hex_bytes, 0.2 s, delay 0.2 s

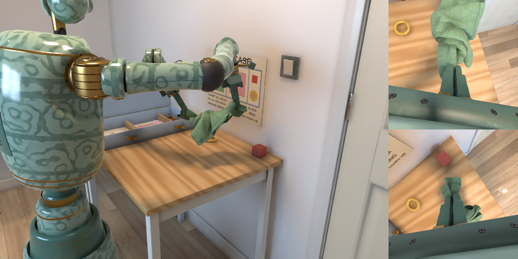R 165 342 1175, 24 97 4, 18 0 -98, 4. L -41 348 1142, 49 87 6, 11 0 -99, 3. Base. Camera 592, 0 36 93, 100 0 0

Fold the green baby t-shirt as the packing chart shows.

76A8658007E97DB8BBFB277A7F67DD7B47EA8A2FFF800800800
